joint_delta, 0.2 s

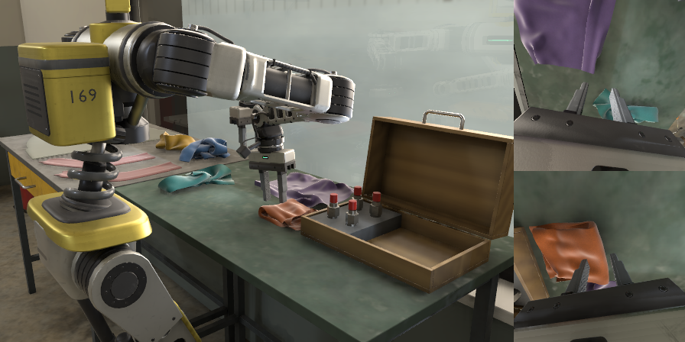R joints 75 11 -100 87 -107 82 66, 411 -7 799, 3 -10 -100, -24 97 -10, 39. L joints 88 39 -100 89 89 -79 -44, 489 191 878, 0 0 -100, -100 7 0, 40. Torso joints 403. Base. Camera -343 -896 1207, 59 76 -28, 78 -62 -1

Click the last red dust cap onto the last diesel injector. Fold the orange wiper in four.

R490497494491491490498500 B500500500
